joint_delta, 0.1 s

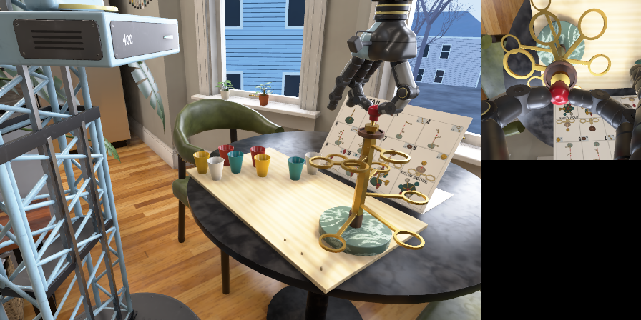R joints 1 37 12 116 -13 28 -104, 658 120 338, 0 0 -100, -56 83 0, 19, tips 0 -24 158, 30 95 176, 0 19 161, -30 95 176. Torso joints 737. Base. Camera 452 -563 513, -11 91 -41, 99 12 -1

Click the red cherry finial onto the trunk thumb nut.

R498506498500497493503485t500514493i500500500m500474484r500500500 B500500500
